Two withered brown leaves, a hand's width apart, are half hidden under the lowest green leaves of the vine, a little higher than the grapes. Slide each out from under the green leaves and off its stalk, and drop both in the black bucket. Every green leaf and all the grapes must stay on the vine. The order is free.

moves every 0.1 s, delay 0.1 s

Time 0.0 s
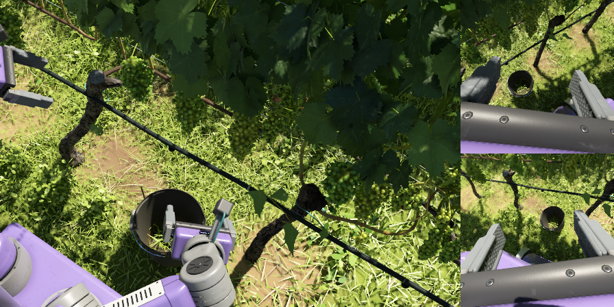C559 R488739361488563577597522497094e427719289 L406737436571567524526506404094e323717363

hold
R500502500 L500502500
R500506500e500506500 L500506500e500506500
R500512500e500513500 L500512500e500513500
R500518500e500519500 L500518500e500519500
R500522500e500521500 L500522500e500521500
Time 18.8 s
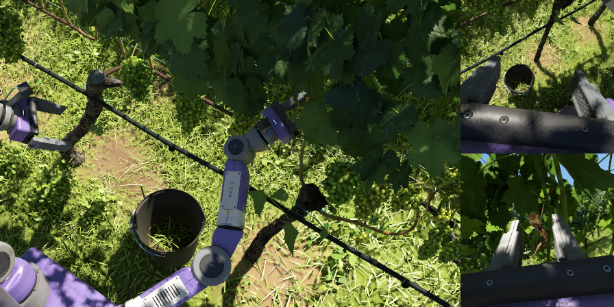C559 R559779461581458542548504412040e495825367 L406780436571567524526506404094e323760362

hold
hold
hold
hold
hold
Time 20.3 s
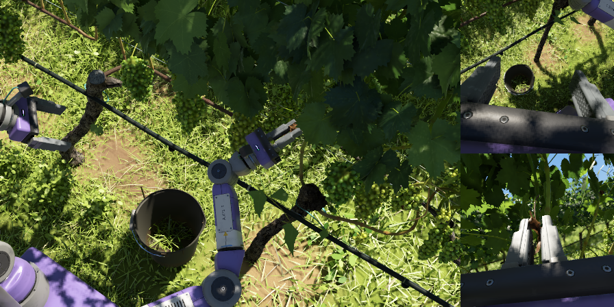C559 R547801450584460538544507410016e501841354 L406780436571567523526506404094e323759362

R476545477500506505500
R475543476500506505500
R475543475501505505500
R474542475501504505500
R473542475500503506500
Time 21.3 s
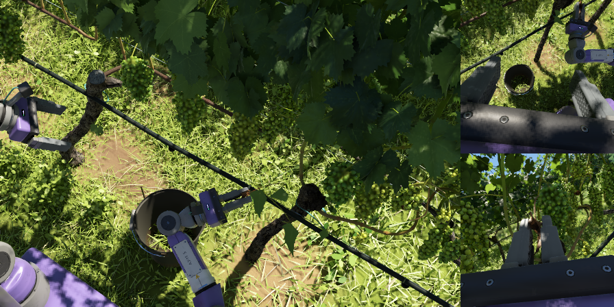C559 R517847423593479530533514407016e495873340 L406780436571567523526506404094e323760363

R467538477498495506500
R466538478497493506500
R465539480496491507500
R465539484495488507500
R467538488494486506500
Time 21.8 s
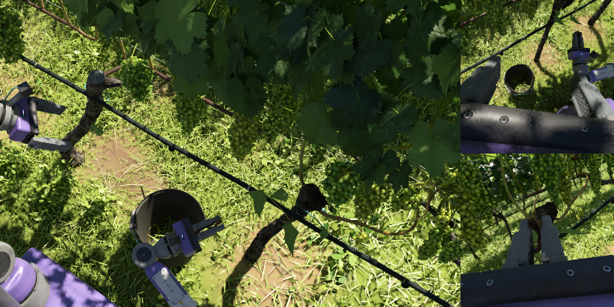C559 R498868412589492545546513412016e491883327 L406780436571567523526506404094e323760363

R470536493494484505500e497503470
R475534498494483505500e503493475
R479532502493483504500e509485481
R483531507493483503500
R485530510493483503500
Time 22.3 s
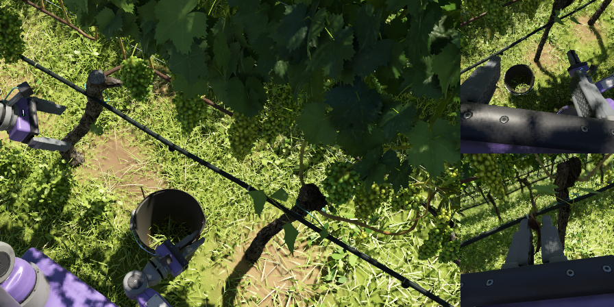C559 R485886412571505570570509429016e493879315 L406780436571567523526506404094e323760363

R487531513493483502500
R489531516493483501500
R492533519492483501500
R493534522492483500500e509485507
R493537525492483499500e507489513
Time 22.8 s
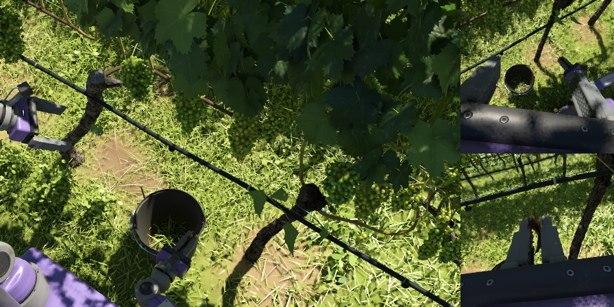C559 R479904422545518587589502454016e498870315 L406780436571567524526506404094e323760362

R494539527491483499500e506491520
R495540530491484498500e505493526
R494542531490485498500e502496531
R493544532490485497500e498500535
R492544532490486496500e495503538
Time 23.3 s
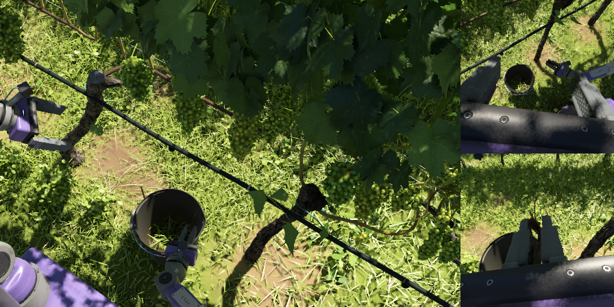C559 R476927439519532593598493483016e499868331 L406780436571567524526506404094e323760362

R490544532490487495500e491505541
R488544531490488494500e487507542
R485544530490488494500e483508544
R482544529489489493500e478507546
R478542527489489492500e473506547
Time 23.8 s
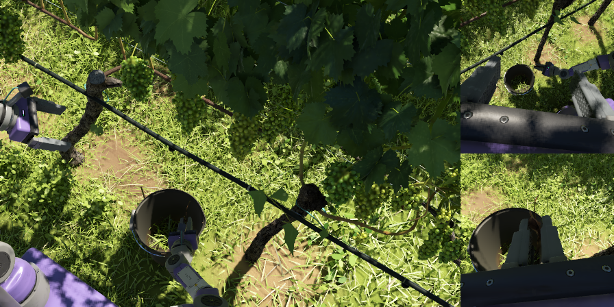C559 R469952456502549587598481509016e491873354 L406780436571567524526506404094e323760362

R474541525489490491500e468505547
R470539522488490491500e463501550
R468535519489490491500e457496552
R473525514491492492500e460493543
R480516509494495494500e469495529
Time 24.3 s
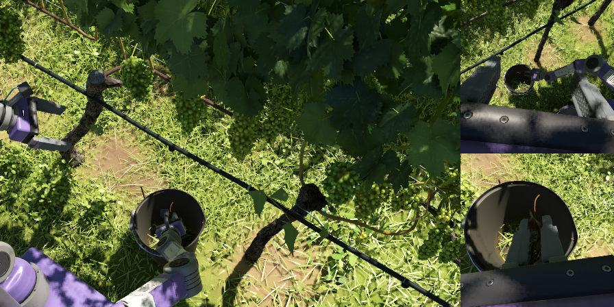C559 R453971468495565576590470532016e471873380 L406780436571567524526506404094e323760362

R489508504497497497500
R496503501
hold
hold
R500500500500500500526
hold
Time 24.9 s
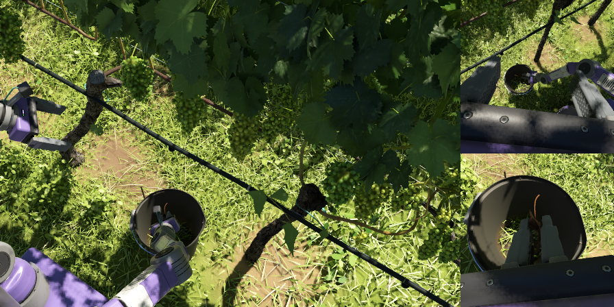C559 R451973469495567574588469535016e467873384 L406780436571567524526506404094e323760362

hold
hold
hold
hold
R500498500500500500528
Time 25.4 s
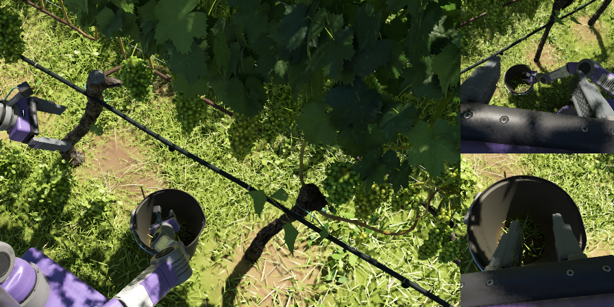C559 R451973469495567574588469535042e467873384 L406780436571567523526506404094e323760363

R500487499
R500473498501499500500
R500460495502497501500
R500454491504495502500
R501460490505494503500e531474484
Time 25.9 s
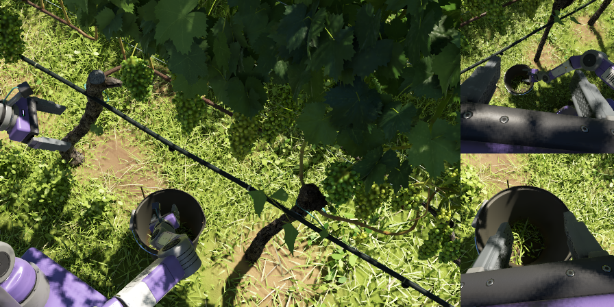C559 R451957466491565576587469537070e476857384 L406780436571567523526506404094e323760363

R500471491505494503500e526487481
R500485495e514494488
R499495498
hold
hold
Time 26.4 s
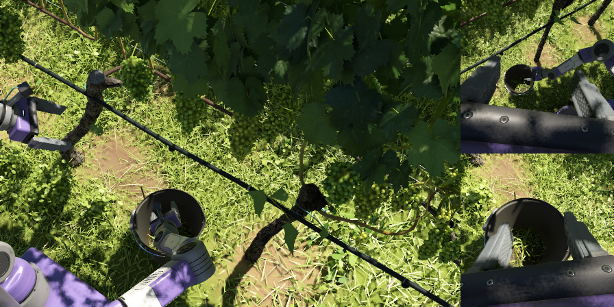C559 R450949464485561578586469540070e483854379 L406780436571567523526506404094e323759362

hold
hold
hold
hold
hold
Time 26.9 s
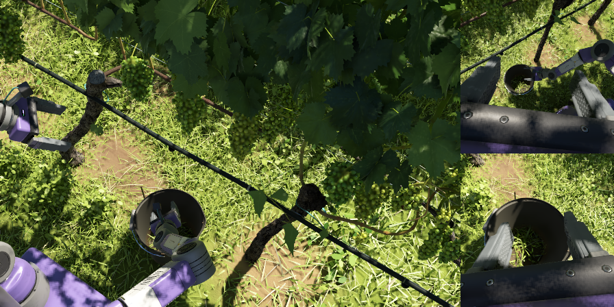C559 R450949464485561578586469540070e483854379 L406780436571567524526506404094e323760362

hold
hold
hold
hold
hold
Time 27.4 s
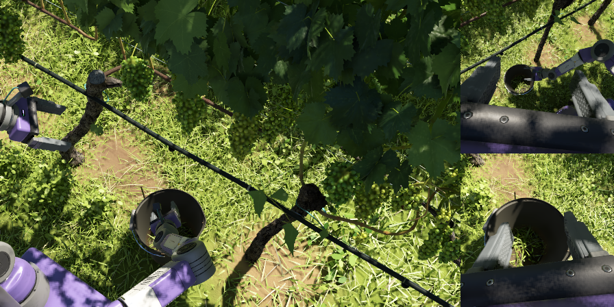C559 R450949464485561578586469540070e483854379 L406780436571567524526506404094e323760362

done
